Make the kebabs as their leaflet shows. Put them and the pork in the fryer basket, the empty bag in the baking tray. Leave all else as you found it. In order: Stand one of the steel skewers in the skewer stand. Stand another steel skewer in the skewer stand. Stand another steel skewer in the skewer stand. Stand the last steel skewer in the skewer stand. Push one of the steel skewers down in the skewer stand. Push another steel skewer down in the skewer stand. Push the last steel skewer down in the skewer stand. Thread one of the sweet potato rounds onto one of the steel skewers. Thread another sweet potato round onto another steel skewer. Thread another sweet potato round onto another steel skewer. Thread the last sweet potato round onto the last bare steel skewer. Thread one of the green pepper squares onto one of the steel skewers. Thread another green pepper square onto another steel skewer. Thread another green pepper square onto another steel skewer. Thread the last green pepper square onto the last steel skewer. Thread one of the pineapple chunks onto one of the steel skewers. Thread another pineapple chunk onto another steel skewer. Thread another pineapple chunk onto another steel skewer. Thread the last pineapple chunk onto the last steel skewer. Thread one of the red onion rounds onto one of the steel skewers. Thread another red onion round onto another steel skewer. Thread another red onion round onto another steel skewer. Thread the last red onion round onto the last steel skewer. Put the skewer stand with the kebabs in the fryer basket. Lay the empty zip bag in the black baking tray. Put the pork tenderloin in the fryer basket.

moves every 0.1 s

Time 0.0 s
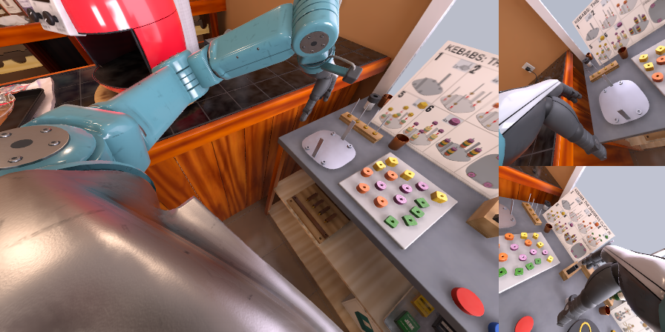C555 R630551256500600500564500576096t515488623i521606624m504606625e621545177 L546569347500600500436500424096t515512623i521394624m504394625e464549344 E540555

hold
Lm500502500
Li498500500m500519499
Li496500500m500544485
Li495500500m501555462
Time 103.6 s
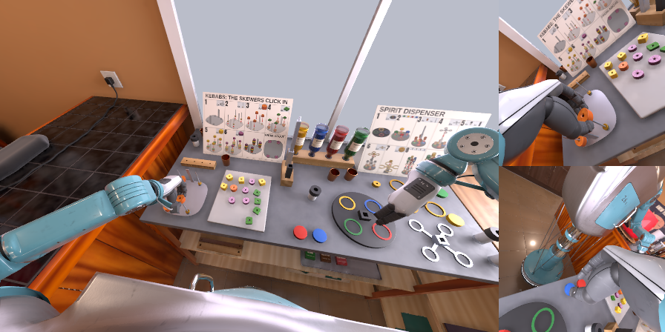C549 R591605296500600500411500454010t515529624i516565625m506544574e628568244 L442627323500600500495500400021t515471624i522434625m504436625e381580255 E509549

L500525499t500489498m500505498
L500529500
L500532500e506510495
L500530500
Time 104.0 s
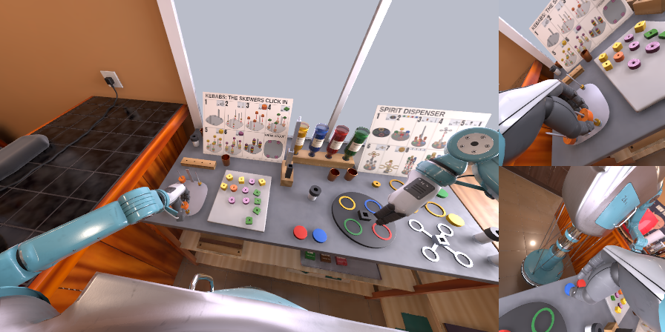C549 R591605296500600500411500454010t515529624i516565625m506544574e628568244 L442639323500600500495500400021t515471624i522434625m504436625e383584253 E509549

L500524500
L500514499
L500505499
hold
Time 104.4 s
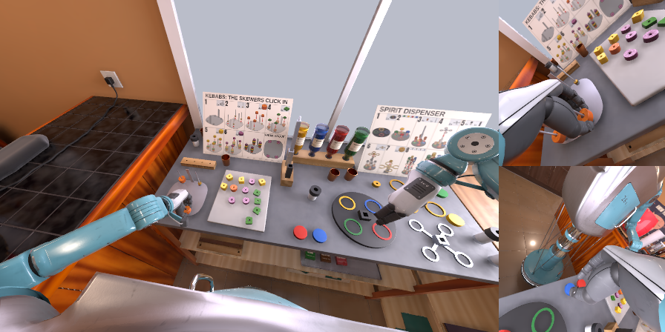C549 R591605296500600500411500454010t515529624i516565625m506544574e628568244 L442646322500600500495500400021t515471624i522434625m504436625e385586251 E509549

hold
L500501500t500494498i500503499m500503499
L500502500t500499500i500500501m500501500
Lt500501500i500499500m500499500
L500499500t500501500i500498500m500498500
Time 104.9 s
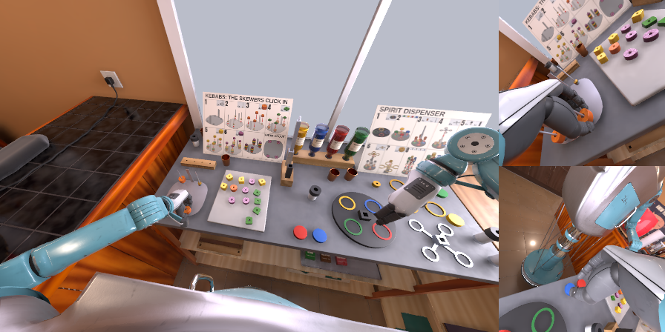C549 R591605296500600500411500454010t515529624i516565625m506544574e628568244 L442646323500600500495500400023t515472624i522433625m504435626e385586251 E509549

L500488500t500502500i500498500m500497500
L500473500t500503500i500497500m500497500
L500461500t500509500i500492500m500491500
L500457501t500511500i500489500m500489500
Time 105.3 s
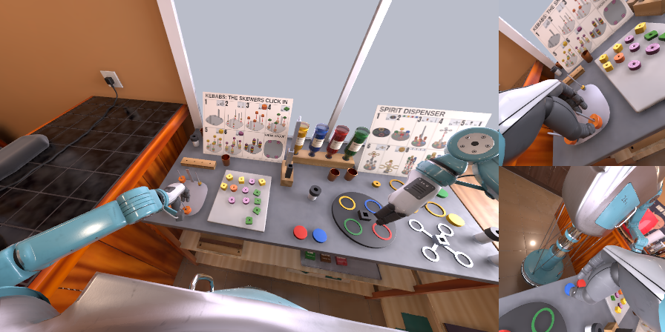C549 R591605296500600500411500454010t515529624i516565625m506544574e628568244 L442634322500600500495500400035t515478624i522427625m504428626e383583253 E509549

L501464501i500492500
L503474502499499500500
L508484505500498500500
L514493509500496500500i499500500
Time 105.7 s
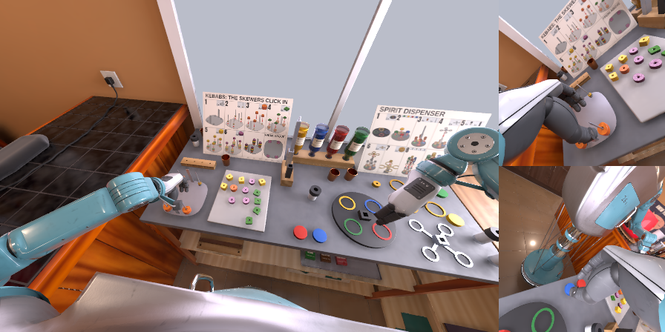C549 R591605296500600500411500454010t515529624i516565625m506544574e628568244 L445624324500600500497500400048t515485624i522421625m504422626e382581257 E509549

L524501516500494500500
L533508521500491500500
L539513524500490501500
L542516526500489501500
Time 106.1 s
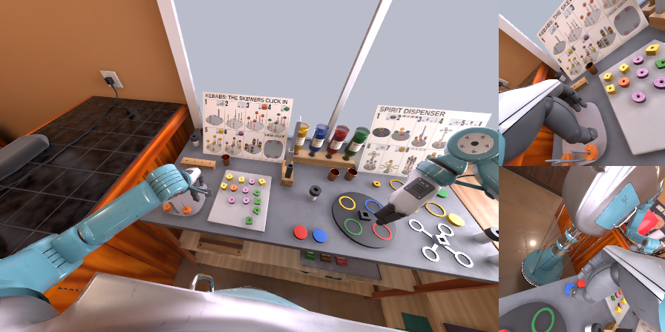C549 R591605296500600500411500454010t515529624i516565625m506544574e628568244 L459628333500600499510500401048t515485624i521421625m504422626e399594266 E509549

L543517526500489500500e554520526
L543518526501489500500e552514524
L542518526501489500500e552509521
L541517525501489500500
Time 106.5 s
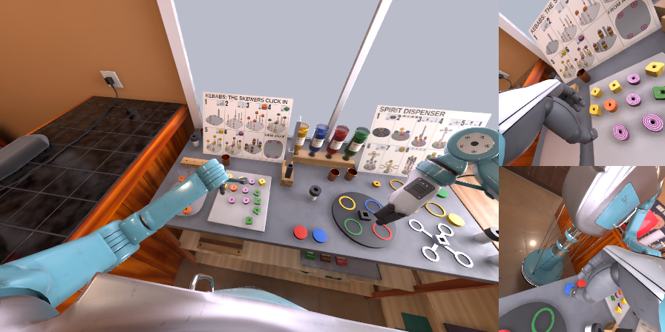C549 R591605296500600500411500454010t515529624i516565625m506544574e628568244 L477636344499600499527500404048t515485624i521421625m504422626e422601277 E509549

L534514521501491500500
L524511515501494499500
L512506508500497499500
L504502502500499500500
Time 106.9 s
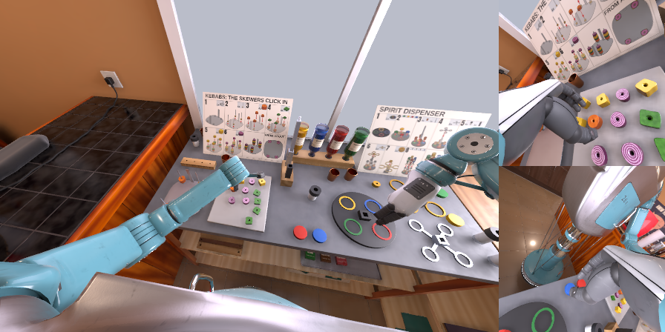C549 R591605296500600500411500454010t515529624i516565625m506544574e628568244 L486639350500600499534499406048t515485624i521421625m504422626e436601282 E509549

hold
hold
hold
hold
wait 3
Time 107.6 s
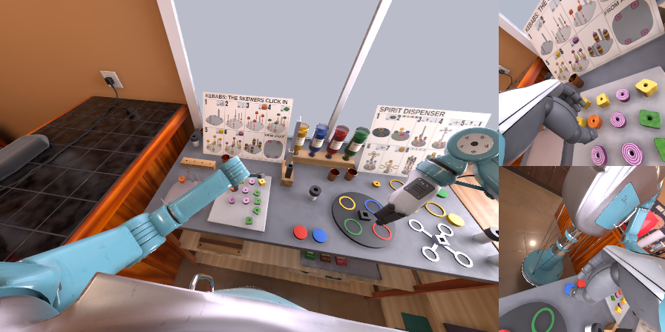C549 R591605296500600500411500454010t515529624i516565625m506544574e628568244 L486639350500600500534500406048t515485624i521421625m504422626e437601282 E509549

L499508500t500495500i500505500m500506500
L499515501
L499519500t500495500i500505500m500506500
L500519500t500495500i500505500m500506500
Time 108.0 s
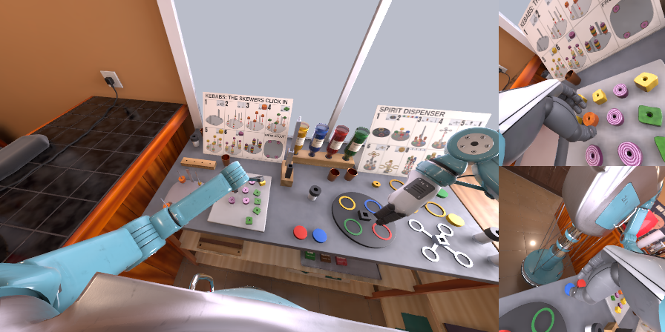C549 R591605296500600500411500454010t515529624i516565625m506544574e628568244 L485646350499600500534500406038t515480624i521426625m504428626e437602280 E509549

L500515500i500505500m500506500
L500509500t500496500i500505500m500506500
L500504500t500496500i500505500m500506500
Lt500495500i500505500m500506500
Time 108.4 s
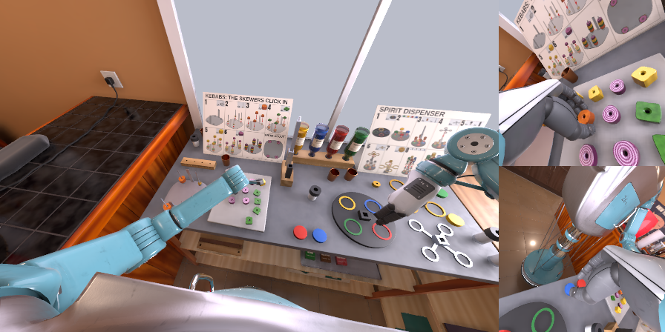C549 R591605296500600500411500454010t515529624i516565625m506544574e628568244 L485649350500600500534500406027t515476625i521433625m504435626e437603280 E509549

Lt501495500i500505500m500506500
Lt501497500i500505500m500503500
Lt500499499i500505500m500500499
L500500500i500505500
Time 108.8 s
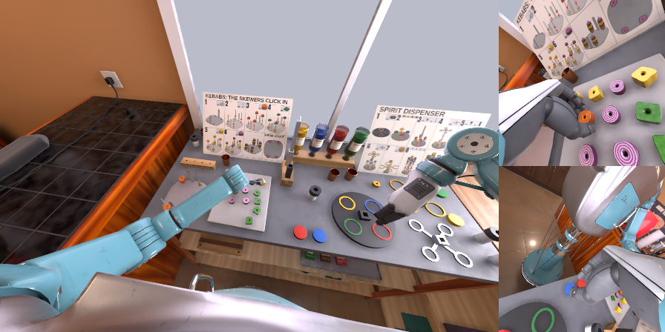C549 R591605296500600500411500454010t515529624i516565625m506544574e628568244 L485649350500600500534500406023t515476625i521437626m504437626e437603280 E509549

L500492500t500493499i500502499m501503499
L499482500t501487498i500505498m501505499
L494476501
L489476502500501500500m500505498e487495506
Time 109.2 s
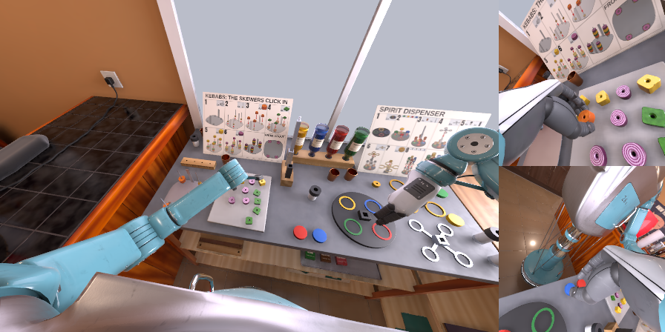C549 R591605296500600500411500454010t515529624i516565625m506544574e628568244 L484641350500600500534500406021t515474625i521438625m504437626e436602280 E509549

L482478503500503500500e480494505
L475480504500504500500m500506498e475494503
L467480506500505500500
L461479507500506500500
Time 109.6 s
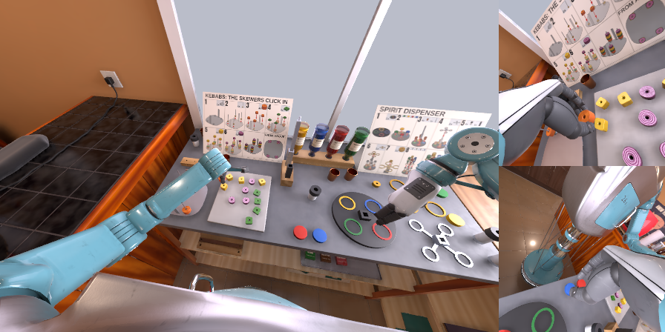C549 R591605296500600500411500454010t515529624i516565625m506544574e628568244 L472632352500600500528501404021t515474625i521438625m504438626e426599282 E509549

L459479508499506500500
L461480507499505500500t501488497i500506498
L464485507500505500500t501487497i500507498
L466492506500505500500t501488497i500506498
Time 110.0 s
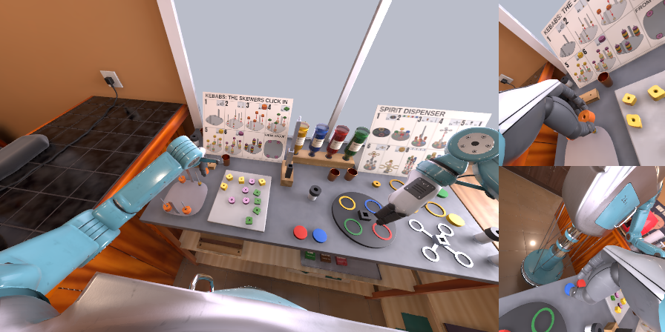C549 R591604296500600500411500454010t515529624i516565625m506544574e628568244 L456625355500600500520500402021t515474625i521438625m504438626e412595280 E509549

L470497505500505500500t501490498i499505499
L475500504500504500500
L485501503
L495501502500501500500e494495499
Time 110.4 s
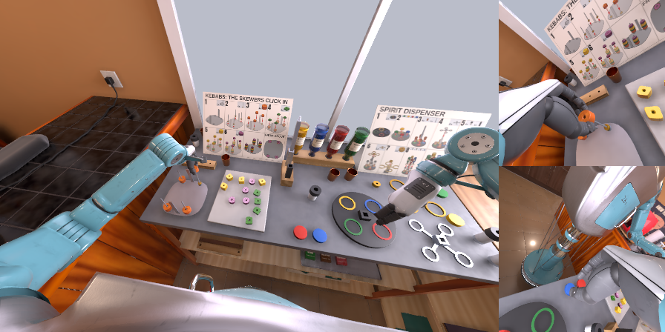C549 R591604296500600500411500454010t515529624i516565625m506544574e628568244 L447625357500600500515500401021t516474625i521438626m504438626e404592278 E509549

L500500500
hold
hold
hold
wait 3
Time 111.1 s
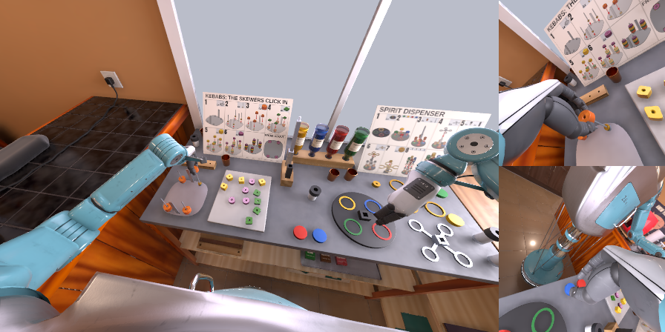C549 R591605296500600500411500454010t515529624i516565625m506544574e628568244 L447625357500600500515500401021t516474625i521438626m504438626e404591278 E509549

L499506502
L498512503
L499519502
L500524500
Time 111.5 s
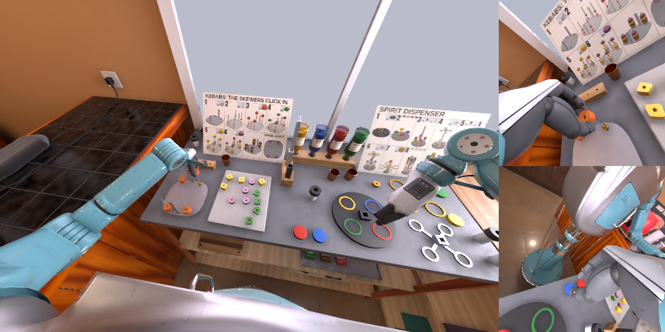C549 R591605296500600500411500454010t515529624i516565625m506544574e628568244 L447631357500600500515500401021t516474625i521438626m504438626e404592277 E509549

L500529500
L500532500
L500532500
L500527500
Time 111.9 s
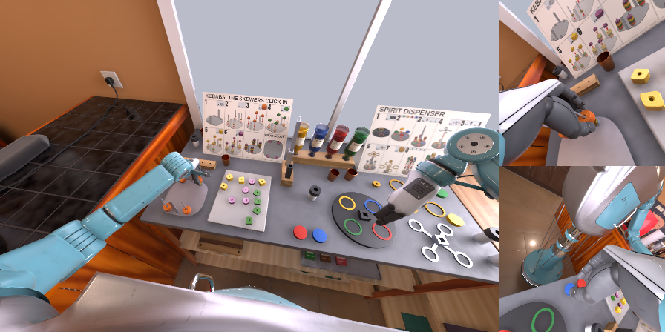C549 R591605296500600500411500454010t515529624i516565625m506544574e628568244 L447644357500600500515500401021t516474625i521438626m504438626e406595274 E509549

L500515500t499489497i500505498
hold
hold
L500500500
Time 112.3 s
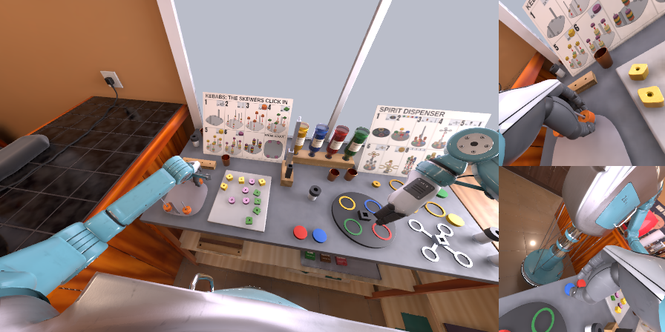C549 R591605296500600500411500454010t515529624i516565625m506544574e628568244 L447646357500600500515500401021t515474625i521438625m504438626e407596274 E509549

Lt500492498i500504499m500504498
L500501500t500497500i500501500m500501500
L500502500t500501500i500499500m500499500
Lt500501500i500499500m500499500
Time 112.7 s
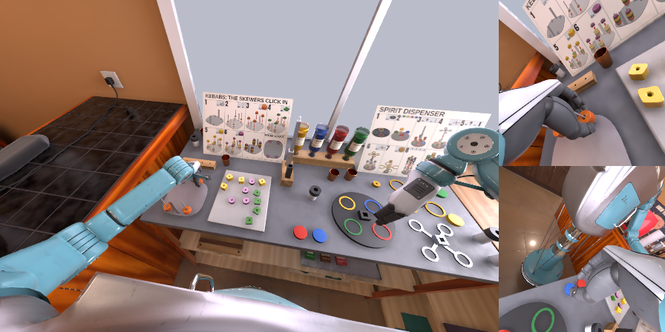C549 R591605296500600500411500454010t515529624i516565625m506544574e628568244 L447647357500600500515500401023t515476625i521437625m504437626e407597274 E509549

L500499500t500501500i500498500m500498500
L500487500t500502500i500497500m500497500
L499473500t500505500i500493500m500493500
L499461500t500509500i500488500m500487500
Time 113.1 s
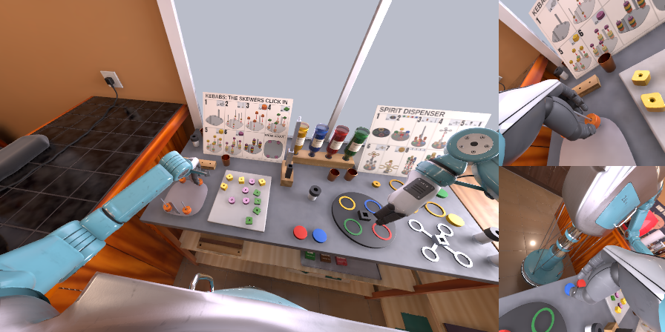C549 R591605296500600500411500454010t515529624i516565625m506544574e628568244 L447639357500600500515500401032t515479625i521432625m504432626e406595274 E509549

L500456500t500507500e491488511
L501462500t500504500i500493500
L503474498
L507485494
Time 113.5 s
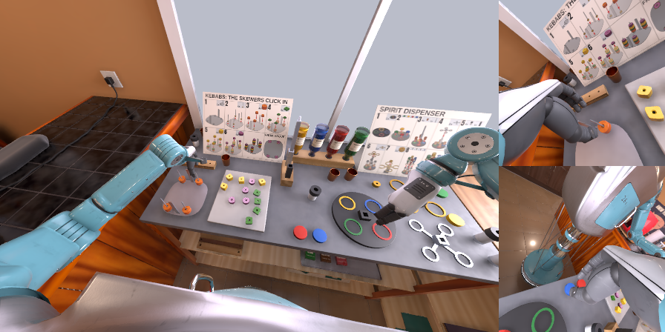C549 R591605296500600500411500454010t515529624i516565625m506544574e628568244 L447625357500600500515500401046t515484625i521423625m504423626e404591278 E509549

L512492490t500499500
L517497487
L519499486
L512500491
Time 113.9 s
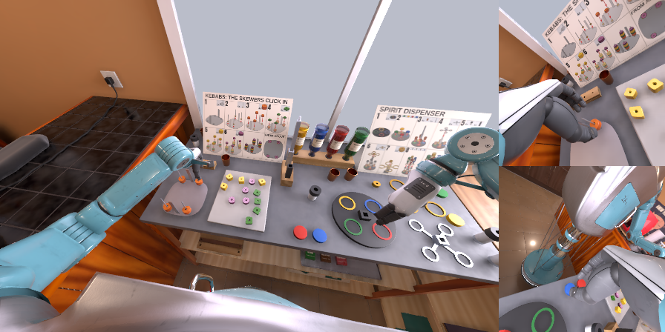C549 R591605296500600500411500454010t515529624i516565625m506544574e628568244 L454623351500600500515500401045t515483625i521423625m504423626e406593278 E509549

L504501497
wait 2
Lm500500499
Lt500503500i499496501m500505497
Lt500512501i498486502m500518488
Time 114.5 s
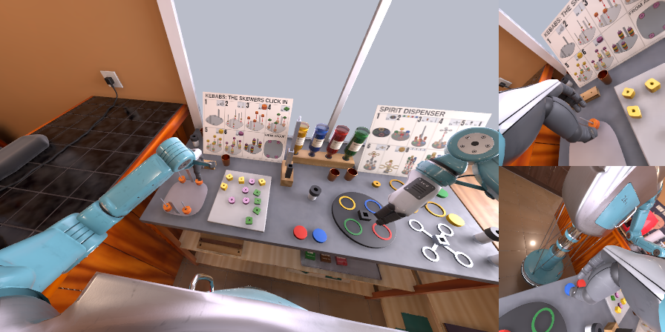C549 R591605296500600500411500454010t515529624i516565625m506544574e628568244 L455624351500600500515500401046t515484625i521422626m504424625e407593278 E509549

Lt500522500i496480500m501531469
Lt500525498i495478497m502526460
Li496485496m502514463
Li498492498m501503480
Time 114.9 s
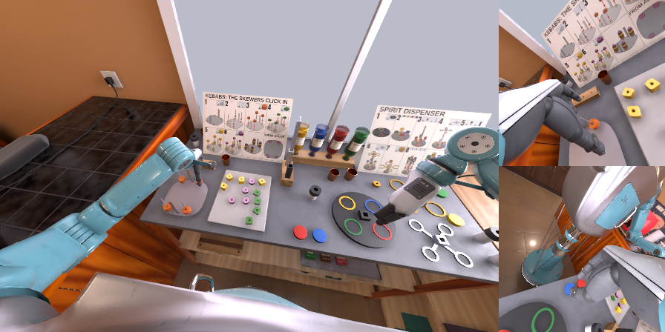C549 R591605296500600500411500454010t515529624i516565625m506544574e628568244 L455623351500600500515500401067t515509624i516397624m506455583e407593278 E509549

Lm500501492
Lm500501497
hold
L501504499t500492501i500504501
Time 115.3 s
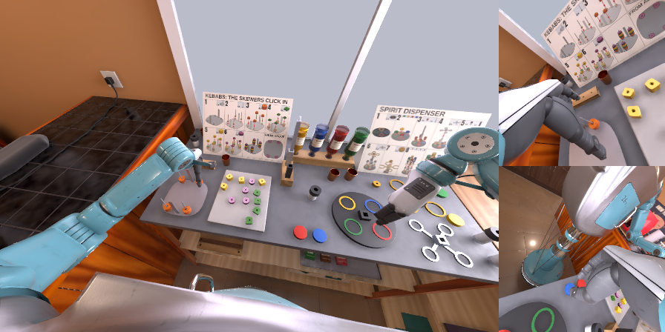C549 R591605296500600500411500454010t515529624i516565625m506544574e628568244 L455624351500600500515500401070t515511623i515395624m506457574e407593278 E509549

L504513497t500486501i499510501
L509519493500501500500t500486499i499511501
L517517486t500489495i500513496
L526513479500502500500t500490488i500513489
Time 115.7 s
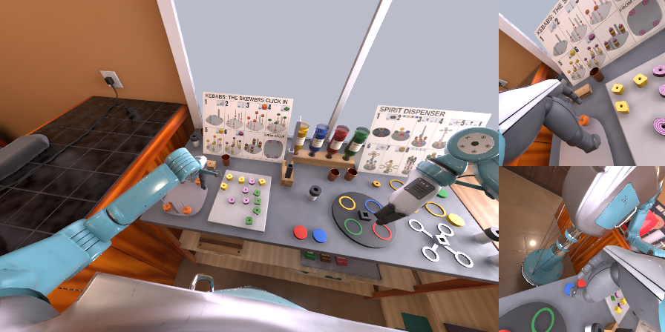C549 R591605296500600500411500454010t515529624i516565625m506544574e628568244 L460630347500600500514500401045t515494621i515411623m506457574e409596275 E509549

L535513473500502500500t501489484i501513483
L540513469500502500500t500495490i501508488e519513492
L542514467500503500500t501495493i501503493e521513492
L541514467500503500500t500498499i500500501
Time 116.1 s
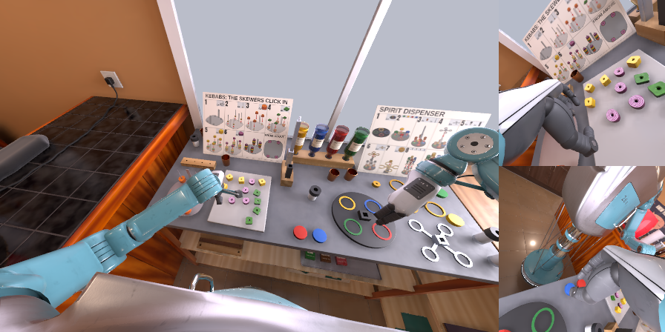C549 R591605296500600500411500454010t515529624i516565625m506544574e628568244 L477636334500600500510500400031t516485608i516422608m506457574e417602272 E509549

L541514467500503500500t500495499i500503501m500500498
L542513467500503500500t499500500i500501499m500499500
L542514467t500498500i501503498m500500499
L538513470500502500500t500496499i501505497m500500497
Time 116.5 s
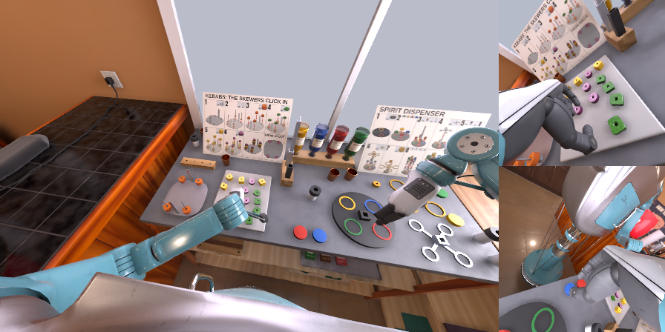C549 R591605296500600500411500454010t515529624i516565625m506544574e628568244 L495642320500600500507500400027t516483608i516424608m506456573e429608267 E509549

L530510477500502500500t500500499i500499500m500500501e520506494
L520507484i499498500
L509503493
hold
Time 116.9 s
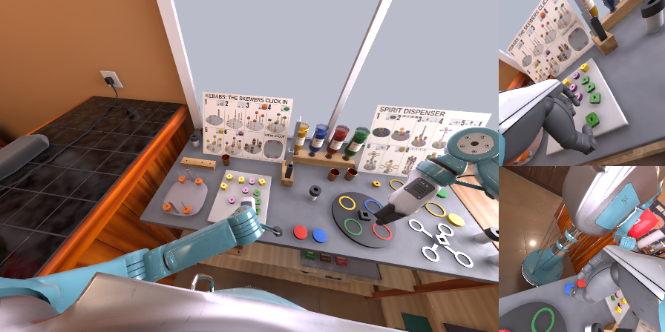C549 R591605296500600500411500454010t515529624i516565625m506544574e628568244 L502644314500600500505500400028t516483607i516423608m506456574e435610264 E509549

hold
L500500500500501500500t500501500
hold
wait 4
L499507501t501494499i501505500
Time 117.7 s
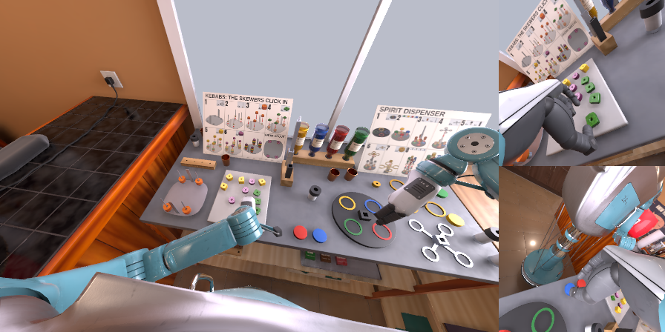C549 R591605296500600500411500454010t515529624i516565625m506544574e628568244 L502644314500600500504500400029t516484607i516423608m506456574e435610264 E509549

L499514501500501500500
L499519500i501505500
L499519500500501499500i500505500
L499515500t500499500i500505500
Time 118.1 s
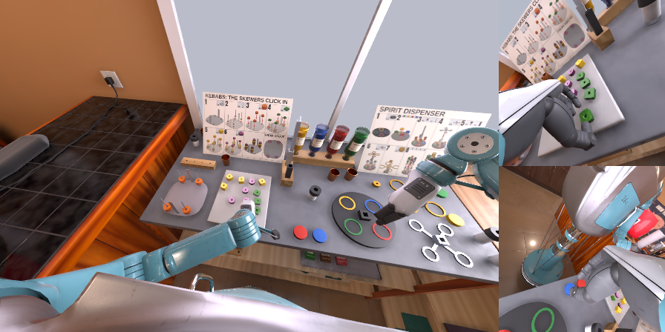C549 R591605296500600500411500454010t515529624i516565625m506544574e628568244 L501651314500600500503500400020t517478606i517429608m506456574e434610263 E509549

L500509499t500499500i500505500
L501504499t500497500i500505500
Lt501496500i501505500
Lt501496500i501505500
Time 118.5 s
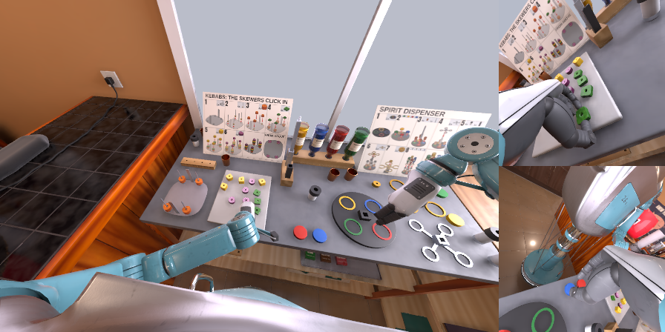C549 R591605296500600500411500454010t515529624i516565625m506544574e628568244 L501653314500600501503501400014t517475606i518435607m506456574e433610262 E509549

Lt500501500i500500501
Lt500499499i500502499m500500499
Lt500496498i500504498m500500497
Lt500493498i501506497
Lm500500497
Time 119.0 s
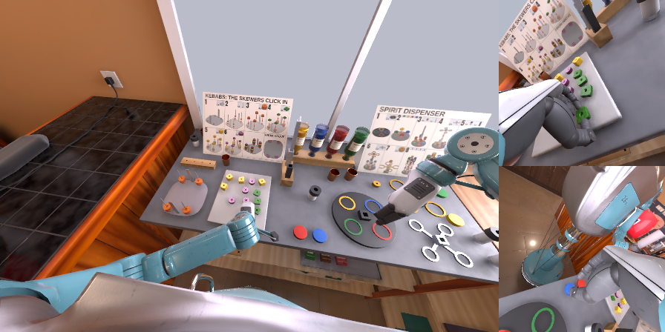C549 R591605296500600500411500454010t515529624i516565625m506544574e628568244 L501653314500600500503500400012t517473606i518436607m506456572e433610262 E509549

Lt500494498i501508498m500500497
L500499500m500500497
L499491500m500500497
L498481501m500500497
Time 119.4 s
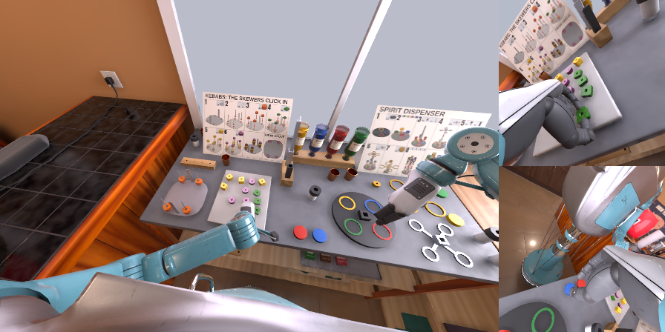C549 R591605296500600500411500454010t515529624i516565625m506544574e628568244 L501652314500600500503500400011t517472606i518436608m506456568e433610262 E509549

L494476502
L488477502m500500497e490496508
L480481503
L472485504m500500497
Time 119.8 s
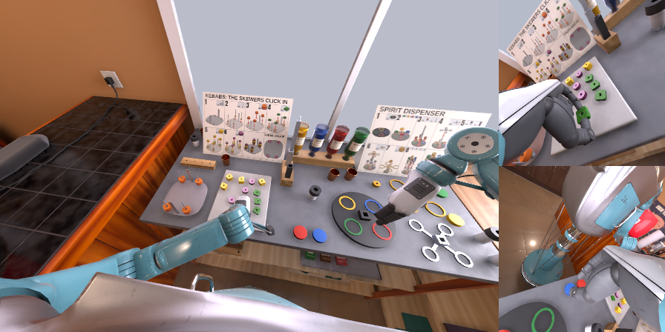C549 R591605296500600500411500454010t515529624i516565625m506544574e628568244 L496643315501600500503500400011t517472607i518436608m506456565e429609265 E509549

L462486506
L454486507
L450485507m500499499
L450484507e454479497
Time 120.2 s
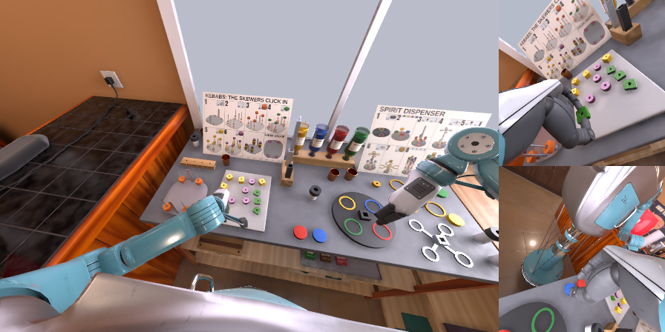C549 R591604296500600500411500454010t515529624i516565625m506544574e628568244 L478636318501600500503500400011t517472607i517436608m506456563e413604263 E509549

L451485507
L451485508
L450487508
L450489508
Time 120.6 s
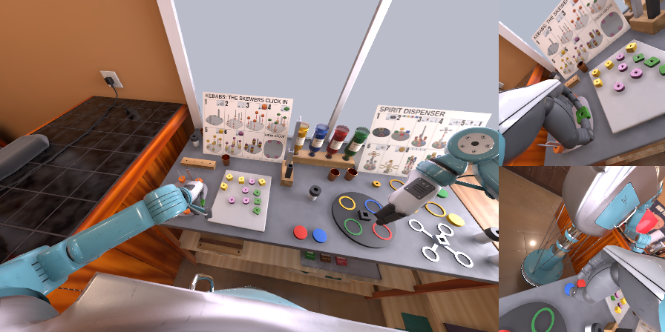C549 R591605296500600500411500454010t515529624i516565625m506544574e628568244 L457630321501600500503500400011t517472607i517436608m506455563e394593260 E509549

L450494507
L449498507e461453488
L448501508
L450502508
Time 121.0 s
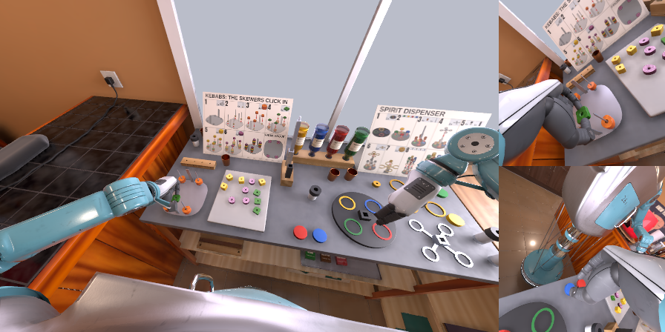C549 R591605296500600500411500454010t515529624i516565625m506544574e628568244 L435629324500600500503500400011t517472607i517436608m506455563e377573255 E509549

L459501506
L470501505
L484500503
hold
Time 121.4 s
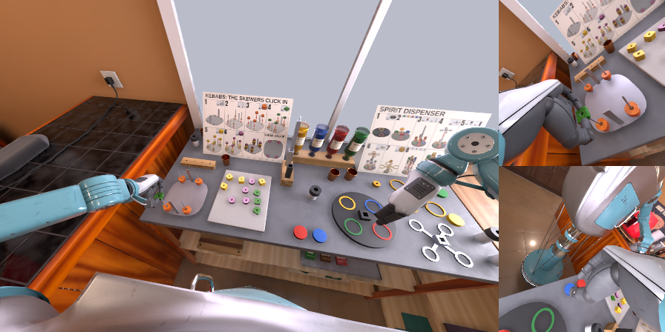C549 R591604296500600500411500454010t515529624i516565625m506544574e628568244 L422629326501600500503500400011t517472607i517436608m506455563e371559253 E509549

L499500500
hold
hold
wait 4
L500506500
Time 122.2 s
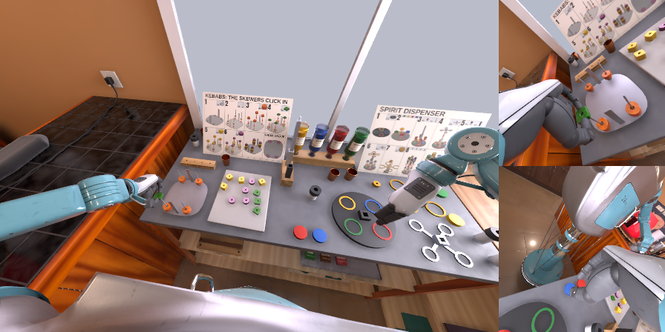C549 R591604296500600500411500454010t515529624i516565625m506544574e628568244 L422629326500600500503500400011t517472607i517436608m506455563e371558253 E509549

L500511501
L500515501
L501518500
L500524499
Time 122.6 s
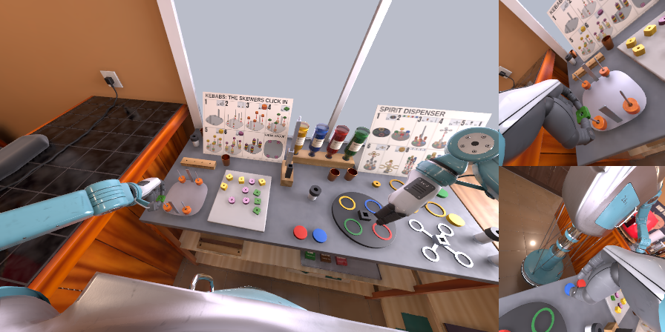C549 R591604296500600500411500454010t515529624i516565625m506544574e628568244 L422635326500600500503500400011t517472607i517436608m506455563e373564252 E509549

L500526499
L500525500
L500520500
L500512500
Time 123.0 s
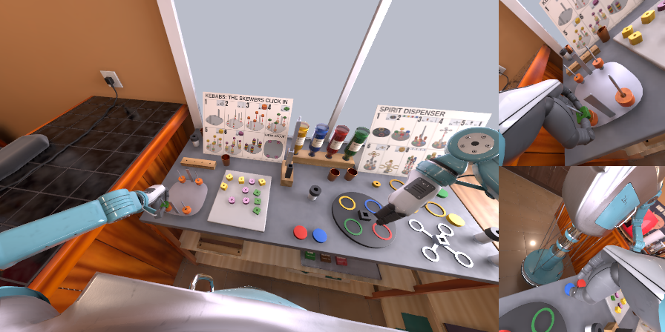C549 R591604296500600500411500454010t515529624i516565625m506544574e628568244 L422645326500600500503500400011t517472607i517436608m506455563e376572250 E509549

L500504500
hold
hold
L500501500t500498499i501504498
Lt499500500i500501500
